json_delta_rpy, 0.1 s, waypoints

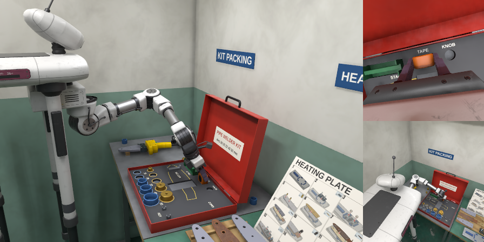R 670 -327 55, 43 -7 -90, -17 -98 0, 49. Base. Camera -6 -1250 676, 49 82 -30, 86 -51 1

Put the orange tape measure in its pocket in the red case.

{"arm": {"position": {"x": -0.1, "y": -0.1, "z": 14.0}, "rotation": {"roll": 0.2, "pitch": 0.1, "yaw": 0.0}, "grip": 0.36}, "base": {"forward": -0.2, "left": -0.3, "turn_left": 0.0}}
